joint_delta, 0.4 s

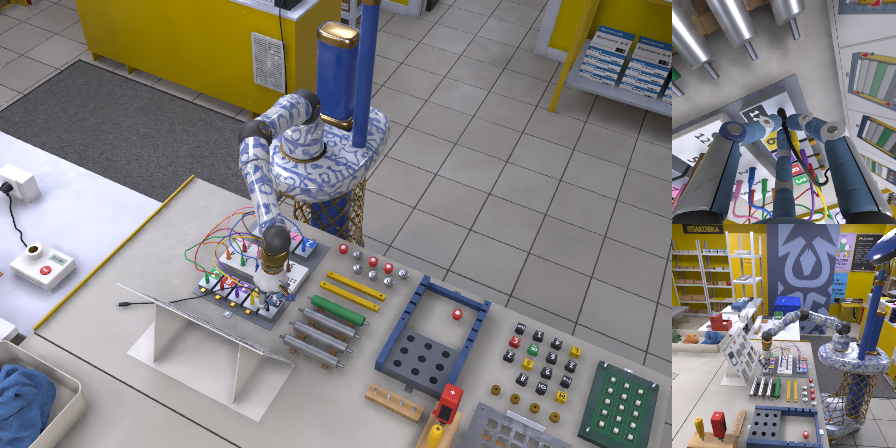R joints -1 67 51 62 -57 72 102, 629 225 910, 8 -10 -99, 61 -78 13, 8, tips 0 -12 146, 10 6 146, -10 6 146. Torso joints 574. Base. Camera 1518 870 2382, -62 -31 -72, -49 87 4

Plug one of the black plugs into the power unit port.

R514515516479524505467499t500500500i499500500m500500500 B500500500
